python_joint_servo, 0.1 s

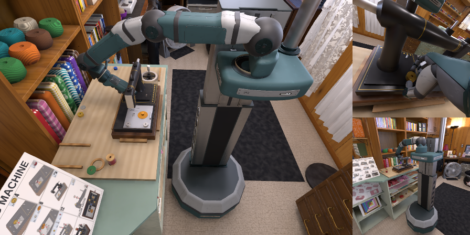R joints 100 84 43 97 -157, -46 -494 955, -21 19 -96, 48 88 7, 17, tips 15 25 106, 21 69 108, 6 45 69. Torso joints 838. Base. Camera 662 -268 1606, -66 1 -75, -1 100 2
arm.servo_j([1.749, 1.463, 0.743, 1.698, -2.741])
arm.gripper.move(0.017)
arm.move_thumb(0.015, 0.025, 0.106)
arm.move_index(0.021, 0.069, 0.108)
arm.move_middle(0.006, 0.045, 0.069)
torso.move(0.838)
base.move(0.000, 0.000, 0.000)

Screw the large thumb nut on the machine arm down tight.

arm.servo_j([1.749, 1.462, 0.745, 1.696, -2.741])
arm.gripper.move(0.013)
arm.move_thumb(0.003, 0.028, 0.107)
arm.move_index(0.031, 0.065, 0.108)
arm.move_middle(0.006, 0.045, 0.068)
